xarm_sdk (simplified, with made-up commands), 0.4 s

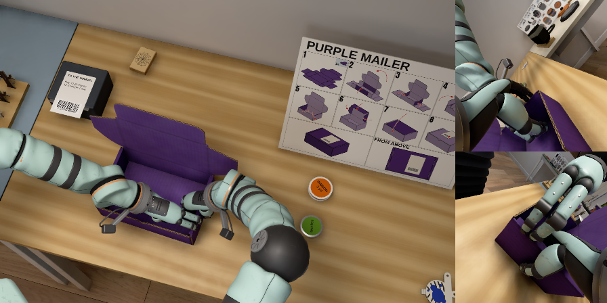R 496 -99 26, 0 -9 -100, -4 100 -9, 17, tips 13 27 104, 18 56 105, 4 56 105. L 449 -70 79, 11 -20 -97, -6 98 -21, 55, tips 13 -8 104, 17 -75 105, 3 -75 105. Base. Camera 132 -304 1346, 37 14 -92, 32 -95 -1
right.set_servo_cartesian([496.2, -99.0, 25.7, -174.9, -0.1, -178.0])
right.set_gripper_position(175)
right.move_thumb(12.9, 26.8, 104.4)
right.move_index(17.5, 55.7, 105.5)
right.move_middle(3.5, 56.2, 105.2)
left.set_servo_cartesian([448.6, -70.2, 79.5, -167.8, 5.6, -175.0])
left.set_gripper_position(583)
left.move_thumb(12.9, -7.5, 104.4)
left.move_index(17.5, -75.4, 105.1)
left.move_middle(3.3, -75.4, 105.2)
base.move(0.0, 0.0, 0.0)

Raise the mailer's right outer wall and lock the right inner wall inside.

right.set_servo_cartesian([498.0, -102.9, 25.0, -174.8, -0.2, -178.0])
right.set_gripper_position(0)
right.move_thumb(17.7, 61.6, 85.7)
right.move_index(16.4, 29.5, 93.1)
right.move_middle(3.5, 43.3, 99.9)
left.set_servo_cartesian([449.6, -66.0, 71.5, -169.6, 5.1, -175.0])
left.set_gripper_position(380)
left.move_thumb(12.9, -8.0, 104.8)
left.move_index(17.5, -61.5, 105.1)
left.move_middle(4.3, -62.4, 105.2)
base.move(0.0, 0.1, 0.0)
